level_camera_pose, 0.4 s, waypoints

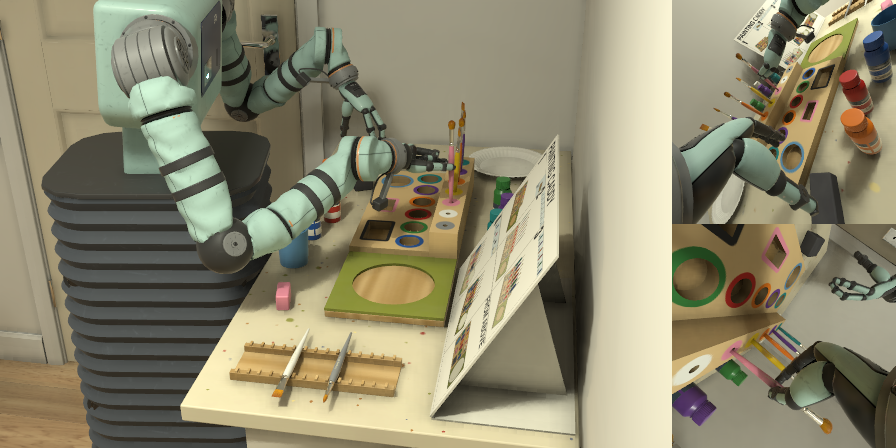R 185 635 1535, 97 22 2, -4 7 100, 0, tips 13 31 104, 14 49 105, 5 37 56. L 27 661 1760, 0 100 0, -74 0 68, 80, tips 12 7 104, 18 -85 105, 3 -85 105. Base. Camera 780, -2 44 90, 100 3 0
R546659634597522502496507600000t500500500i500500500m500500500 L507665690500600500426500568080t500500500i500500500m500500500 B500500500

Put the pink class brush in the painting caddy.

R547666634597522502496507600000t500506498i501494498m500500501 L507665690500600500426500568079 B501501500
